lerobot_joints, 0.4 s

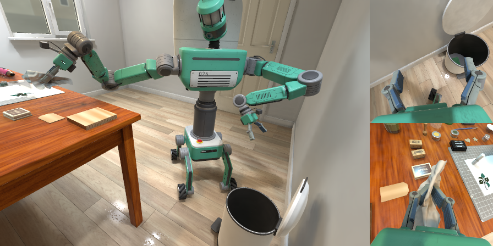R joints 141 117 79 115 40 102 44, 259 -817 876, 30 -68 -67, -92 -40 0, 3. L joints 88 22 60 134 42 109 147, 388 183 604, 61 36 -70, 50 -86 0, 116. Torso joints 60. Base. Camera 1071 -380 1059, -87 19 -45, 19 98 4
{"right_j1.pos": 141.5, "right_j2.pos": 116.5, "right_j3.pos": 79.3, "right_j4.pos": 115.0, "right_j5.pos": 40.3, "right_j6.pos": 102.0, "right_j7.pos": 43.9, "right_grip.pos": 2, "left_j1.pos": 87.9, "left_j2.pos": 21.9, "left_j3.pos": 60.3, "left_j4.pos": 133.8, "left_j5.pos": 42.2, "left_j6.pos": 108.6, "left_j7.pos": 147.3, "left_grip.pos": 100, "t1.pos": 60.4, "forward.pos": 0.0, "left.pos": 0.0, "turn_left.pos": 0.0}

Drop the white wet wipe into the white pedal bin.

{"right_j1.pos": 143.0, "right_j2.pos": 110.4, "right_j3.pos": 73.4, "right_j4.pos": 123.2, "right_j5.pos": 46.8, "right_j6.pos": 105.0, "right_j7.pos": 53.1, "right_grip.pos": 0, "left_j1.pos": 87.9, "left_j2.pos": 21.8, "left_j3.pos": 60.3, "left_j4.pos": 133.8, "left_j5.pos": 42.2, "left_j6.pos": 108.7, "left_j7.pos": 147.3, "left_grip.pos": 100, "t1.pos": 60.4, "forward.pos": 0.0, "left.pos": 0.2, "turn_left.pos": 0.0}
